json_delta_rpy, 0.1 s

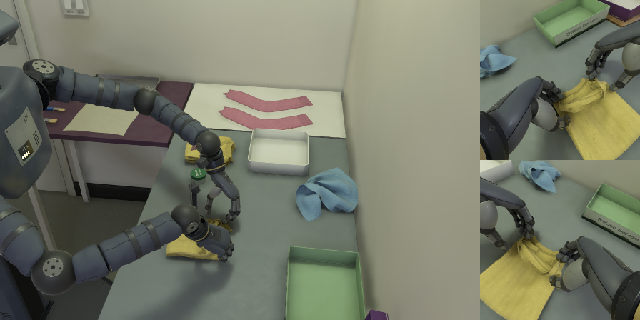R 627 -68 50, -29 33 -90, 95 18 -25, 41, tips 15 19 125, 21 74 125, 4 75 125, -13 75 122, -28 77 109. L 629 52 51, -30 -33 -90, -95 19 25, 40, tips 15 -19 124, 21 -74 125, 4 -75 125, -12 -75 122, -27 -77 109. Base. Camera 802 -962 1042, -8 79 -60, 99 11 1

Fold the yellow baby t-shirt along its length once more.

{"right": {"position": {"x": 0.1, "y": -0.6, "z": 2.0}}, "left": {"position": {"x": 0.4, "y": 1.5, "z": 1.7}}}
